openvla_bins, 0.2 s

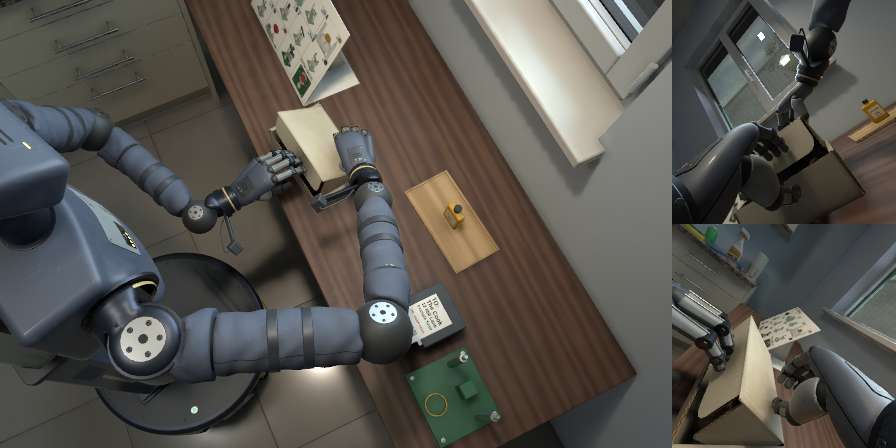R 16 -158 1276, -9 -8 99, -22 -97 -10, 20, tips 14 30 124, 21 65 125, 4 64 125, -13 65 121, -28 67 109. L -94 -103 1286, 71 -22 67, -48 54 69, 50, tips 15 -14 124, 21 -78 125, 4 -79 125, -13 -80 121, -28 -82 109. Camera 1976, 0 -32 -95

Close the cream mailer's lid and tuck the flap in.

128 128 128 128 128 128 64 128 128 128 128 128 128 128 128 128 128 128 128 128 128 128 127 129 129 124 120 130 135 128 128 128 128 128 128 128 128 128 128 128 128 128 128 128
